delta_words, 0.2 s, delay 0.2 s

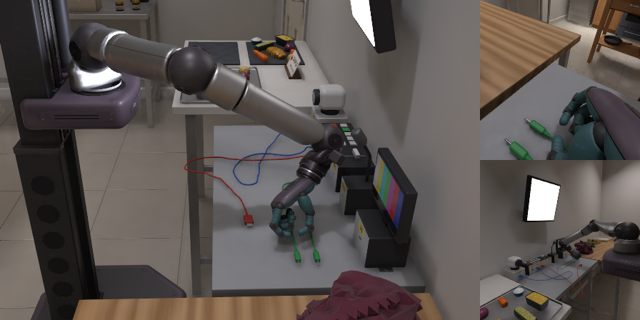R 130 690 919, 13 88 -46, -96 0 -28, 7, tips 18 31 107, 18 63 108, 7 44 74, -10 40 66, -21 39 60. Base. Camera 1518, 1 47 88, 100 -1 0

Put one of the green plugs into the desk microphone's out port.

R right 3 down 15 near 9 cw 1 open 1t500500499i500500500m500499500r500500500l500500500 B500500500
